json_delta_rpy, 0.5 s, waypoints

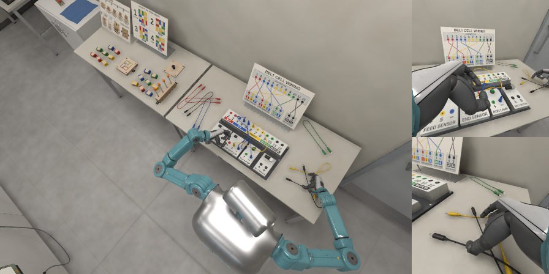R 518 -168 863, -9 56 -82, 100 6 -6, 47, tips 15 5 122, 15 92 125, 6 43 74. L 378 321 1061, 6 -70 -71, -100 -9 0, 9, tips 18 -30 106, 18 -64 108, 6 -44 74. Base. Camera -9 -46 2387, 23 34 -91, 63 -77 -13

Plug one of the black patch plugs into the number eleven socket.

{"right": {"position": {"x": -42.1, "y": 43.5, "z": -19.8}, "rotation": {"roll": 14.0, "pitch": -2.8, "yaw": 3.5}, "grip": 0.17, "thumb": {"thumb_x": 1.2, "thumb_y": 19.7, "thumb_z": -15.8}, "index": {"index_x": 1.4, "index_y": -23.2, "index_z": -17.5}, "middle": {"middle_x": 0.0, "middle_y": -0.1, "middle_z": 0.0}}, "left": {"rotation": {"roll": 0.2, "pitch": 0.0, "yaw": 0.0}, "thumb": {"thumb_x": 0.0, "thumb_y": -0.3, "thumb_z": -0.5}, "middle": {"middle_x": 0.0, "middle_y": -0.2, "middle_z": 0.1}}, "base": {"forward": 0.0, "left": 0.1, "turn_left": 0.0}}
